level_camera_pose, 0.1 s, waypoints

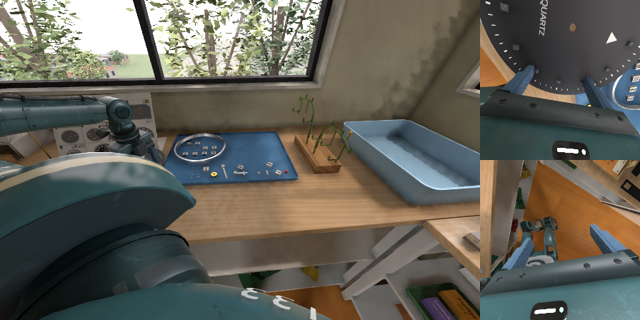R 447 85 -81, 0 100 0, 71 0 -71, 110. L -329 373 423, 0 100 0, 40 0 91, 96. Base. Head 45 38. Camera 488, 0 62 79, 100 0 0
R612521230500600500571500429110 L418593356500600500540500591096 B500500500 E500500

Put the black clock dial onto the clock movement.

L418593356500600500540500591084 B490503524
